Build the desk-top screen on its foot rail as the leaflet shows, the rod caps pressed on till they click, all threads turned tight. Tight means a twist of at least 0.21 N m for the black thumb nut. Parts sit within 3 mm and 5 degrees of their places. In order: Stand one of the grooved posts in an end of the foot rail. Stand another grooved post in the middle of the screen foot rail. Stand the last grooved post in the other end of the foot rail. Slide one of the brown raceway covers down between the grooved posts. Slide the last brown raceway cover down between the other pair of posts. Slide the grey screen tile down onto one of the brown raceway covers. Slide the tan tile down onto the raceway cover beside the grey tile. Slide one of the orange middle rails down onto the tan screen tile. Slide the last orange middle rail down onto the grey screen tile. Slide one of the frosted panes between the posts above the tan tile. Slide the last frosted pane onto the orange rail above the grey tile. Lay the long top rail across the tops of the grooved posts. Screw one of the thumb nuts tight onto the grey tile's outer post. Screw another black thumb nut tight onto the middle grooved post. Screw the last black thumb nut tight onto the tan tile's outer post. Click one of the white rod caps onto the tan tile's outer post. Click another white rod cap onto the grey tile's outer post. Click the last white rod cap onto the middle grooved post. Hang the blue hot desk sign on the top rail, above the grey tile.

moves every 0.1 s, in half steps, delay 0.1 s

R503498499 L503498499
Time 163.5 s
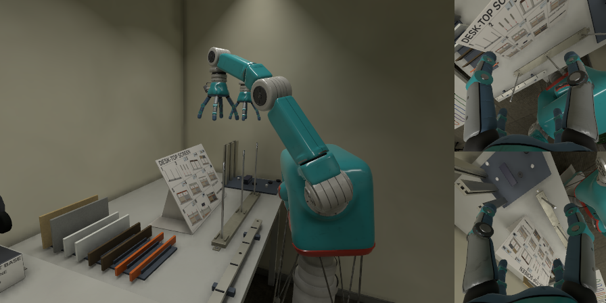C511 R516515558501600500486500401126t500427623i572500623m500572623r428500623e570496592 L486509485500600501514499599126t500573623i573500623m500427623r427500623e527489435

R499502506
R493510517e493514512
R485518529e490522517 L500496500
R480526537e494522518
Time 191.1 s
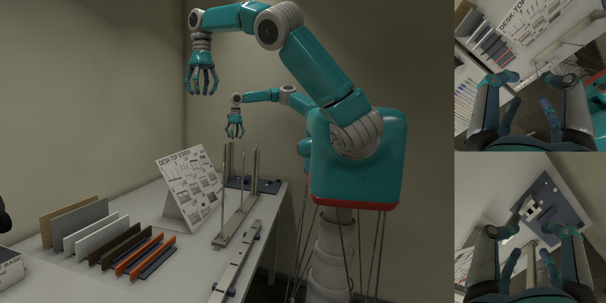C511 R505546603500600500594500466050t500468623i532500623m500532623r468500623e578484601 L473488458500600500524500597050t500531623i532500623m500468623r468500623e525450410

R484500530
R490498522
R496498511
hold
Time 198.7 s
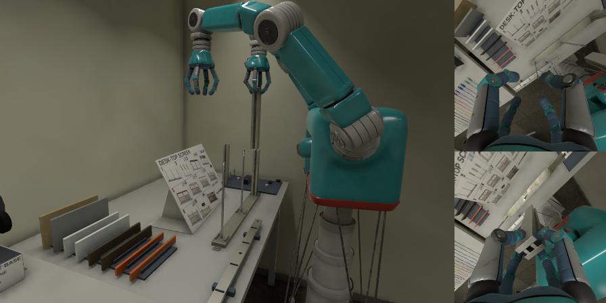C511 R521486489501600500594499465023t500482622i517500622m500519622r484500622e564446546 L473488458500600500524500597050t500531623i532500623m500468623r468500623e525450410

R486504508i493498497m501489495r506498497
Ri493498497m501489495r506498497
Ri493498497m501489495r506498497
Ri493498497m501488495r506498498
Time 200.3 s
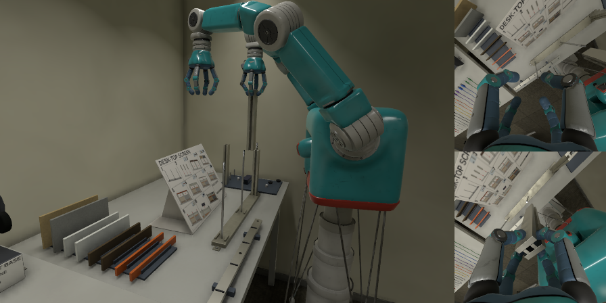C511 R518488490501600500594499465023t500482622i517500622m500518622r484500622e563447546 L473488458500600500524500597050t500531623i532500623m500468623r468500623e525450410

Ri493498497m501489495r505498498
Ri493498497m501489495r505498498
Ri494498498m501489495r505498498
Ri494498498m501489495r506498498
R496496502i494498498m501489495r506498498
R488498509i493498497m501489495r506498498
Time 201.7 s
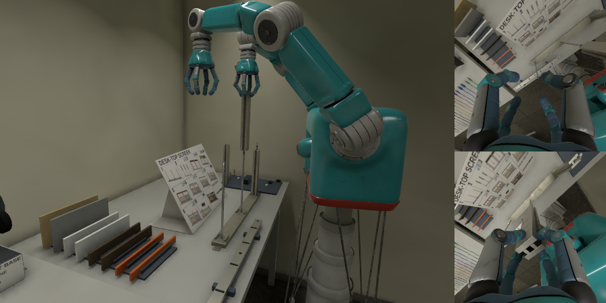C511 R512489494501600500594499465023t500482622i517500622m500518622r484500622e560449546 L473488458500600500524500597050t500531623i532500623m500468623r468500623e525450410

Ri494498497m501489495r505498498
Rt500511495i494498497m501489495r505498498
R502496501i494498497m501489495r505498498
Rt500510495i494498497m501489495r505498498
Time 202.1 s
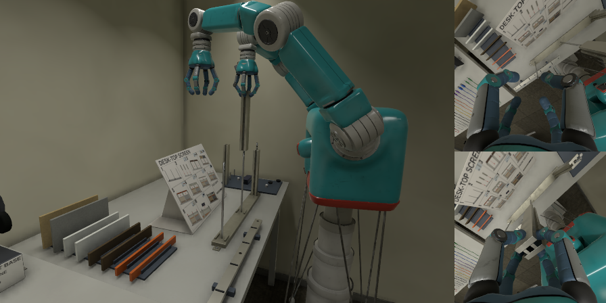C511 R512489494501600500594499465023t500482622i517500622m500518622r484500622e560450546 L473488458500600500524500597050t500531623i532500623m500468623r468500623e525450410

Ri494498498m501489495r505498498
Ri494498498m501489495r505498498
Ri494498498m501489495r505498498
Ri494498497m501489495r505498498
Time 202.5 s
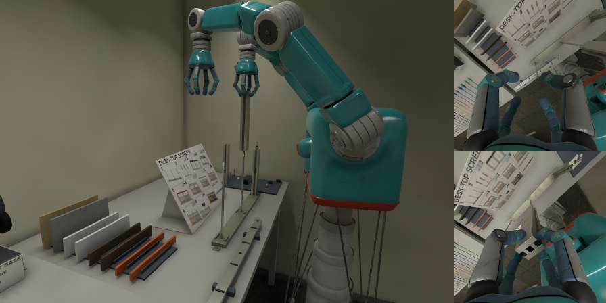C511 R512489494501600500594499465023t500482622i517500622m500518622r484500622e560450546 L473488458500600500524500597050t500531623i532500623m500468623r468500623e525450410

Ri494498497m501489495r505498498
Ri494498497m501489495r505498498
R502496501i494498497m501489495r505498498
R503496502i494498497m501489495r505498498
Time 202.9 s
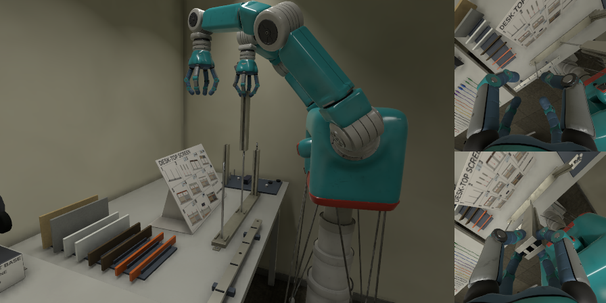C511 R512489494501600500594499465023t500482622i517500622m500518622r484500622e560450546 L473488458500600500524500597050t500531623i532500623m500468623r468500623e525450410

R505496503i494498498m501489495r505498498
Ri494498498m501489495r505498498e507494500
Ri494498498m501489495r505498498
Ri494498497m501489495r505498498
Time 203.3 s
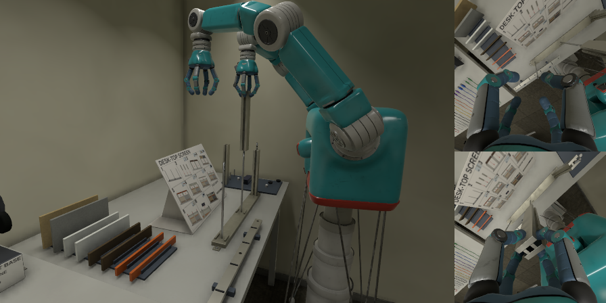C511 R512489495501600500594499465023t500482622i517500622m500518622r484500622e560449547 L473488458500600500524500597050t500531623i532500623m500468623r468500623e525450410

Ri494498497m501489495r505498498
Ri494498497m501489495r505498498
R503498499i494498498m501489495r505498499
R503500499i494498498m501489495r505498498
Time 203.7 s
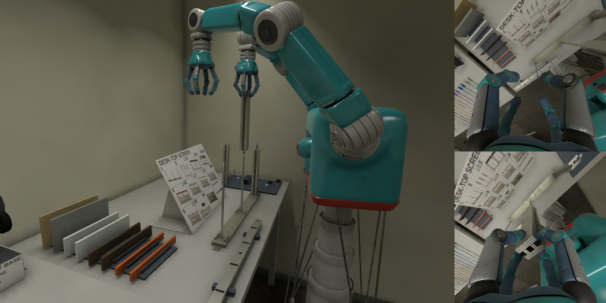C511 R512489495501600500594499465023t500482622i517500622m500518622r484500622e561449547 L473488458500600500524500597050t500531623i532500623m500468623r468500623e525450410

R503504499i494498498m501489495r505498498
R502506501i494498497m501489495r505498498
R502506501i494497497m501489495r505498498
R503506499i494497497m501489495r505498498
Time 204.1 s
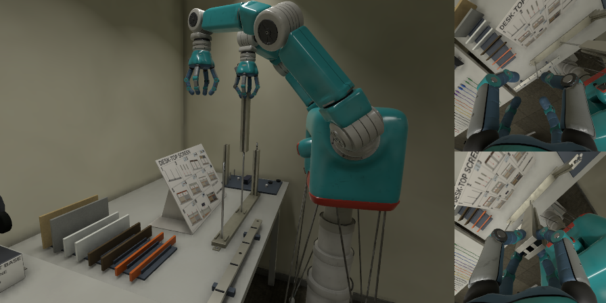C511 R512491495501600500594499465023t500482622i517500622m500518622r484500622e560449547 L473488458500600500524500597050t500531623i532500623m500468623r468500623e525450410

Ri494497497m501489495r505498498
R503498499i494497498m501489495r505498498
Ri494497498m501489495r505498498
Ri494497498m501489495r505498498
Ri494497497m501489495r505498498
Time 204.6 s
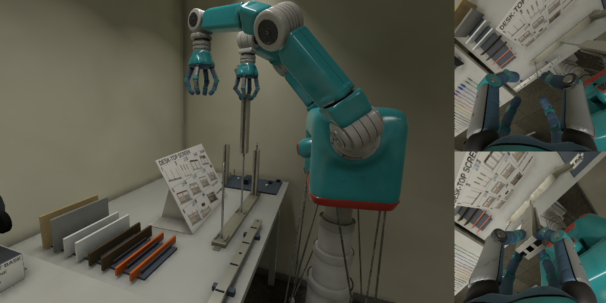C511 R512492495501600500594499465023t500482622i517500622m500518622r484500622e560449548 L473488458500600500524500597050t500531623i532500623m500468623r468500623e525450410

Ri494497497m501489495r505498498
Ri494497497m501489495r505498498
Ri494497498m501489495r505498498
Ri494497498m501489495r505498498
Ri494497498m501489495r505498498
Ri494497497m501489495r505498498
Ri494497497m501489495r505498498
R503506499i494497497m501489495r505498498
R503524499i494497498m501489495r505498498
R503544499i494497498m501489495r505498498
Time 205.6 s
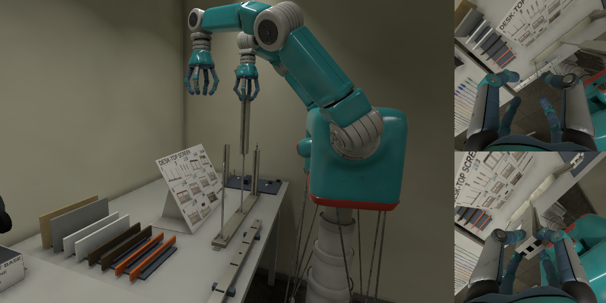C511 R512494495501600500594500465023t500482622i517500622m500518622r484500622e560450548 L473488458500600500524500597050t500531623i532500623m500468623r468500623e525450410

R503562502i494497498m501489495r505498498
R503578502i494497497m501489495r505498498
R502586501500498500500i494497497m501489495r505498498
R500588500i494497497m501489495r505498498
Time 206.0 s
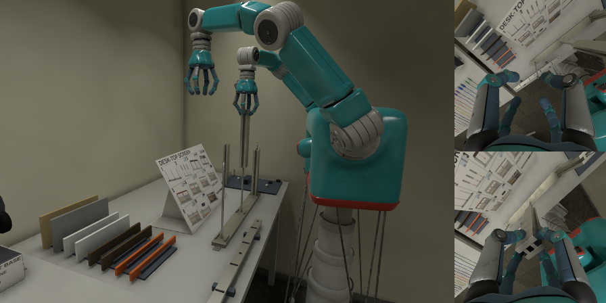C511 R513510495501600500594499465023t500482622i517500622m500518622r484500622e558453552 L473488458500600500524500597050t500531623i532500623m500468623r468500623e525450410

R501590498i494497497m501489495r505498498
R503590499i494497497m501489495r505498498e479522499
R503590499i494497498m501489495r505498498
R501588498i494497498m501489495r505498498
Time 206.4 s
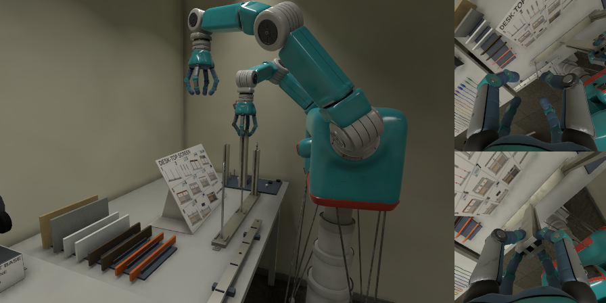C511 R513531495501600500594499466023t500482622i517500622m500518622r484500622e553458553 L473488458500600500524500597050t500531623i532500623m500468623r468500623e525450410

R500588500i494497497m501489495r505498498
R500580500i494497497m501489495r504498498
R500562500i494497497m501489495r504498498
R501544498i494497498m501489495r504498499
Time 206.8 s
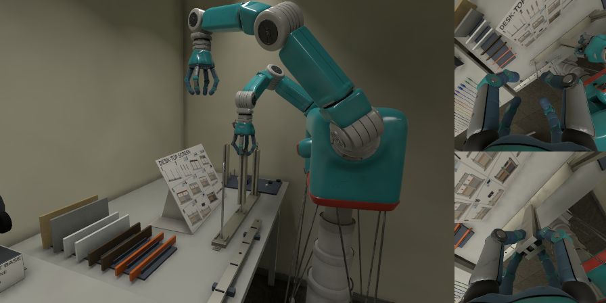C511 R513550495501600500594499466023t500482622i517500622m500519622r484500622e547465552 L473488458500600500524500597050t500531623i532500623m500468623r468500623e525450410

R500532500i494497498m502489495r504498499
R501520498i494497498m502489495r504498499
Ri494497497m502489495r504498498
Ri494497497m502489495r504498498
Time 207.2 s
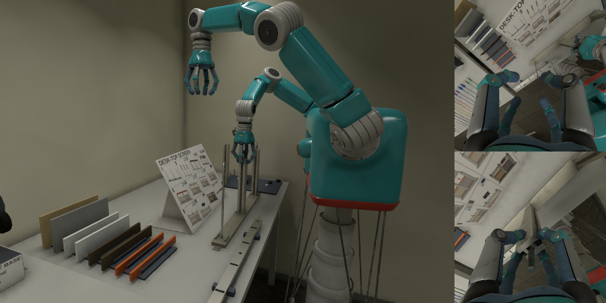C511 R513557495501600500594499466023t500482622i517500622m500518622r484500622e544469551 L473488458500600500524500597050t500531623i532500623m500468623r468500623e525450410

Ri493497497m502489495r504498498
Ri494497497m502489494r504498498
R500498500i494497497m502489494r504498498
R500500500i494497497m502489494r504498498
R500504500i494497498m502489495r504498499
R500506500i494497498m502489495r504498499
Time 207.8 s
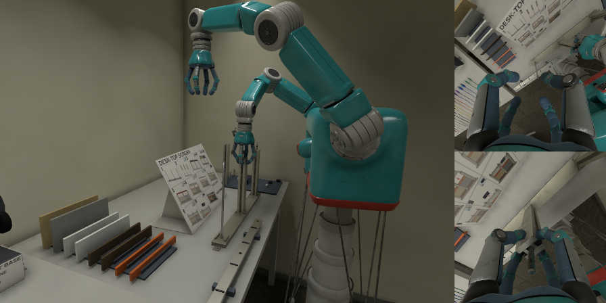C511 R513557495501600500594499466023t500482622i517500622m500519622r484500622e543469551 L473488458500600500524500597050t500531623i532500623m500468623r468500623e525450410

R500506500i494497498m502489495r504498499
R500496500i494497497m502489495r504498499
Ri494497497m502489495r504498499
Ri494497497m502489495r504498498
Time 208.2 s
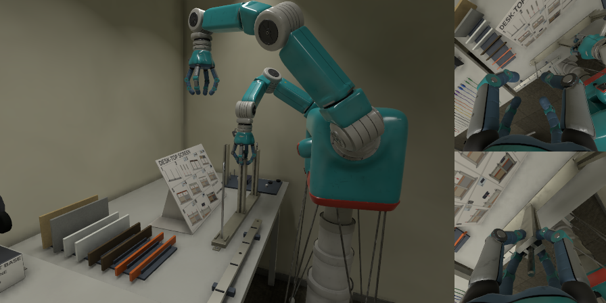C511 R513558495501600500594499466023t500482622i517500622m500519622r484500622e543469551 L473488458500600500524500597050t500531623i532500623m500468623r468500623e525450410

Ri494497497m502489495r504498498
Ri494497497m502489495r504498498
Ri494497498m502489495r504498499
R500498500t500507497i496498499m501492497r502499499
Rt500502500i499500500m500498500r501500500
Rt500499500i501500500m500501500r499500500
Rt500498500i503500500m500502500r497500500
Rt500497500i504500500m500503500r496500500
Rt500495500i507500500m500506500r491500501
R500498500t500493500i512500501m500508500r486500501
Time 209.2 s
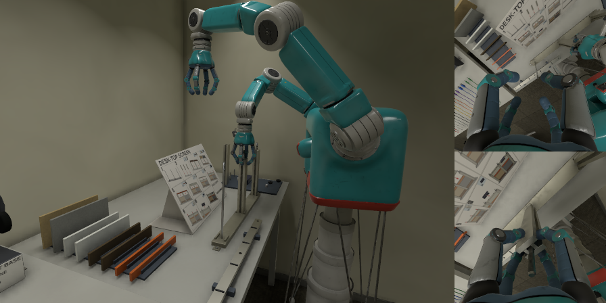C511 R513558495501600500594499466029t500479623i518500622m500521622r484500621e543469551 L473488458500600500524500597050t500531623i532500623m500468623r468500623e525450410

Rt500494500i514500502m500506501r484500502
Rt500496500i516500502r483500502
Ri514500502r495500501
Ri513500501r501500500
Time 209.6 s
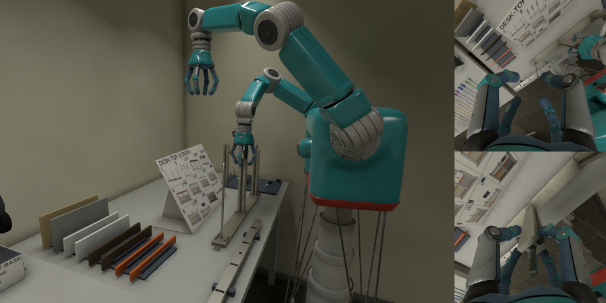C511 R512558495501600500594499466042t500472623i528500622m500528623r469500623e543469551 L473488458500600500524500597050t500531623i532500623m500468623r468500623e525450410

Ri501500500
Ri495500500
hold
hold
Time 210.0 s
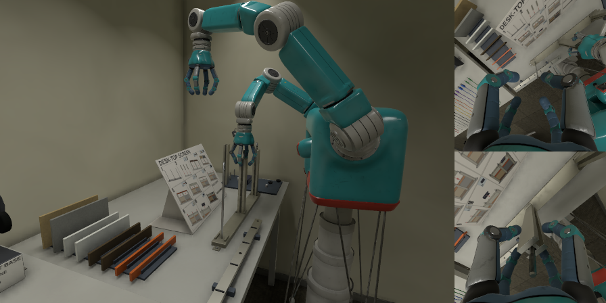C511 R513558495501600500594499466043t500472623i532500623m500528623r471500623e543469551 L473488458500600500524500597050t500531623i532500623m500468623r468500623e525450410

R503474499t500496500i501500500m500504500r498500500
R503446499
R503422499m500503500
R501412505
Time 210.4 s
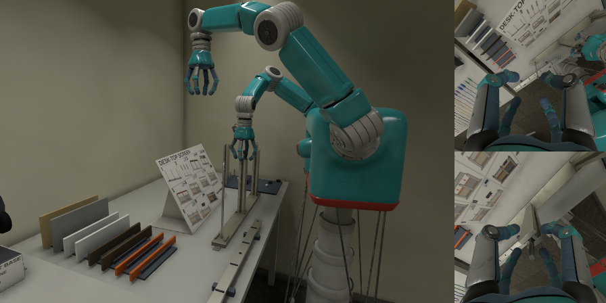C511 R513550495501600500594499466049t500469623i531500623m500531623r469500623e545467552 L473488458500600500524500597050t500531623i532500623m500468623r468500623e525450410

R495436539
R487472576
R483494599
R483502604
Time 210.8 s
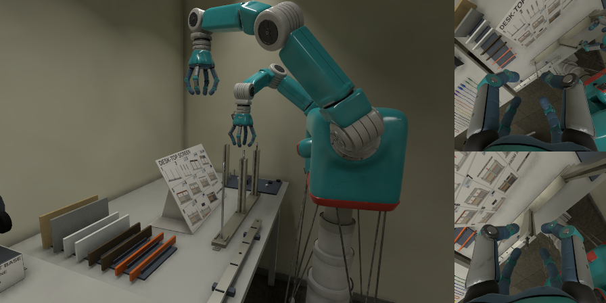C511 R511539506501600500594499466050t500468623i532500623m500532623r469500623e551463560 L473488458500600500524500597050t500531623i532500623m500468623r468500623e525450410

R484504602502500501500
R484506602e531514558
R481506603e531514553
R481506603e529518550
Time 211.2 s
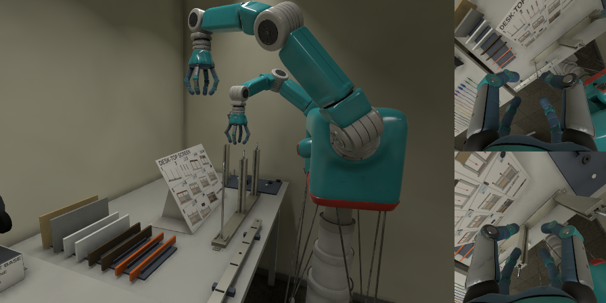C511 R506541529500600500594500466050t500468623i532500623m500532623r469500623e557467574 L473488458500600500524500597050t500531623i532500623m500468623r468500623e525450410

R483504604
R484506602
R482504601
R483506604
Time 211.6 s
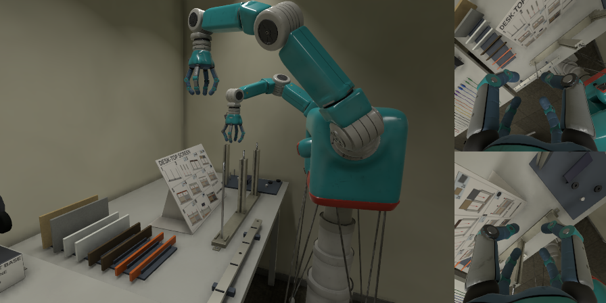C511 R502543552500600500594500466050t500468623i532500623m500532623r469500623e564471585 L473488458500600500524500597050t500531623i532500623m500468623r468500623e525450410

R484506602
R483504599500502500500
R484504595
R487504585e504514509
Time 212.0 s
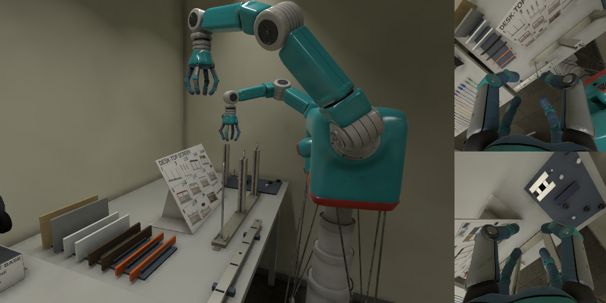C511 R498545575501600500594499465050t500468623i532500623m500532623r469500623e567477591 L473488458500600500524500597050t500531623i532500623m500468623r468500623e525450410

R491502567501500503500
R492500549
R495500536
R496498526
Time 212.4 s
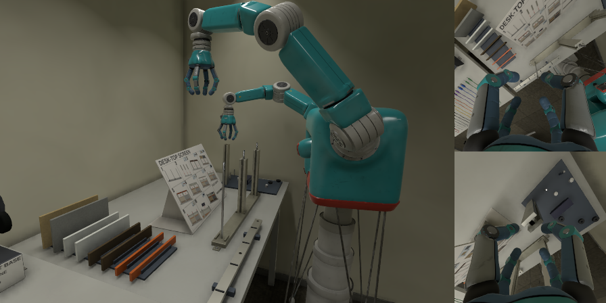C511 R496546589500600500594500465050t500468623i532500623m500532623r469500623e568480593 L473488458500600500524500597050t500531623i532500623m500468623r468500623e525450410

R497498512
hold
hold
R503496499
hold
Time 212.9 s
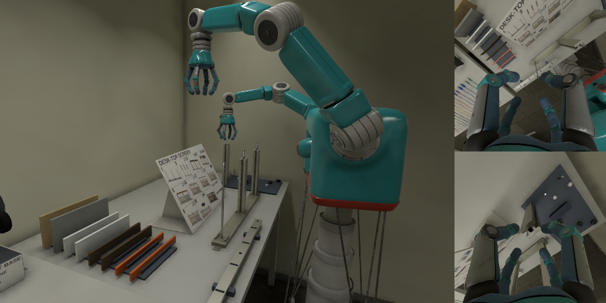C511 R495546591499600500594501465050t500468623i532500623m500532623r469500623e567481593 L473488458500600500524500597050t500531623i532500623m500468623r468500623e525450410

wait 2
R502516501
R502534501
R502540501501502498500
R500534500
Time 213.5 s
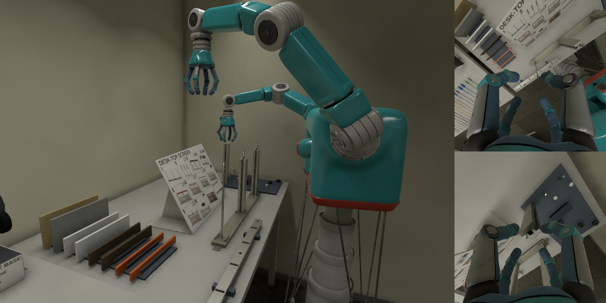C511 R495550591499600500594501465050t500468623i532500623m500532623r469500623e567483594 L473488458500600500524500597050t500531623i532500623m500468623r468500623e525450410

R501526498500500500500
R503520499
R503514499
R503510499
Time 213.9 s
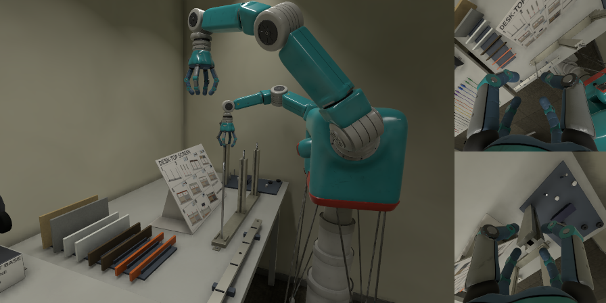C511 R495557592500600500593500464050t500468623i532500623m500532623r469500623e566485594 L473488458500600500524500597050t500531623i532500623m500468623r468500623e525450410

R503504499
hold
hold
Rt500504500i496500500m500496500r504500500
Rt500511500i488500500m500488500r511500500
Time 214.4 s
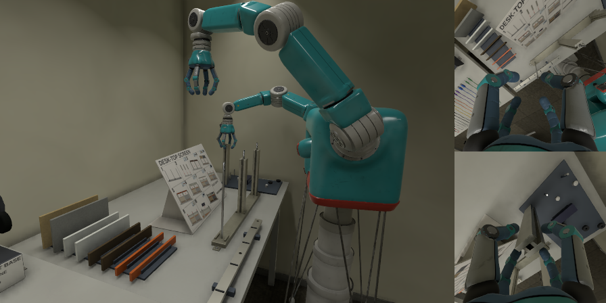C511 R495559592500600500593500464050t500468623i532500623m500532623r469500623e565486594 L473488458500600500524500597050t500531623i532500623m500468623r468500623e525450410

Rt500511500i488500500m500488500r511500500
Rt500511500i488500500m500487500r512500500
Rt500501500i497500499m500497499r502500499
Rt500503498i493500496m500494496r507500497
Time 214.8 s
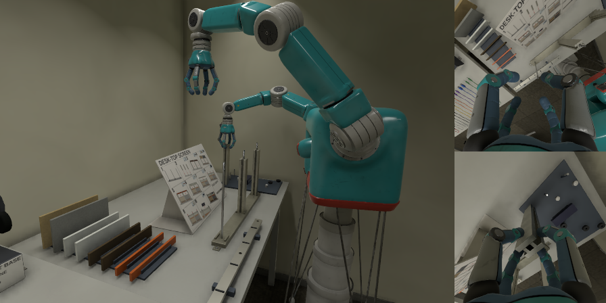C511 R495559592500600500593500464028t500479623i522500624m500520624r478500623e565486594 L473488458500600500524500597050t500531623i532500623m500468623r468500623e525450410

Rt500506496i488500494m500490494r511500494
Ri487500494m500489494r512500494
R501496498i489500495r511500495
Rt500506498i489500495m500489495r511500495
Rr511500496
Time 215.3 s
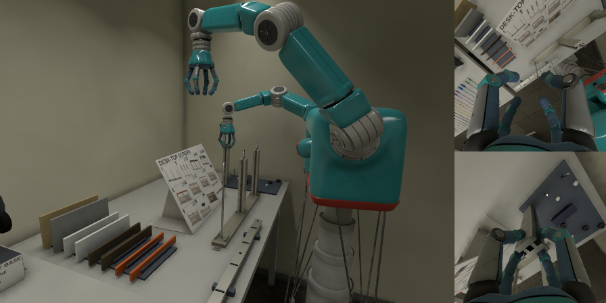C511 R495559592500600500593500464024t500481621i519500622m500518622r480500622e565486594 L473488458500600500524500597050t500531623i532500623m500468623r468500623e525450410

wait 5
R503494499
hold
hold
hold
R501480498
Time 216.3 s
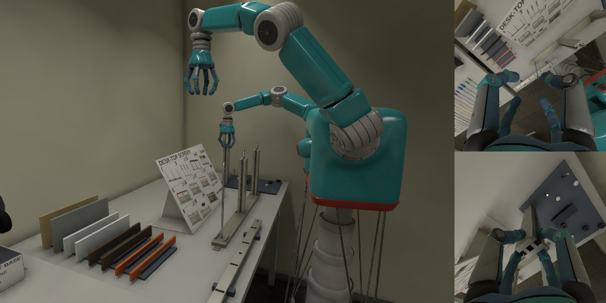C511 R495559591500600500593500464024t500481622i519500622m500518622r481500622e565486594 L473488458500600500524500597050t500531623i532500623m500468623r468500623e525450410

R501464498
R503448499
R503434499
R503414499
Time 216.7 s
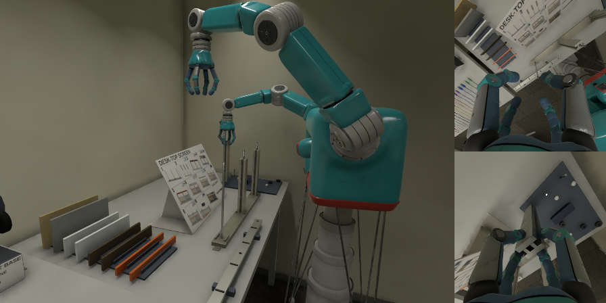C511 R495551591500600500593500464024t500481622i519500622m500518622r481500622e567483594 L473488458500600500524500597050t500531623i532500623m500468623r468500623e525450410

R503400499e506462485
R503392499
R503392499
R503394499
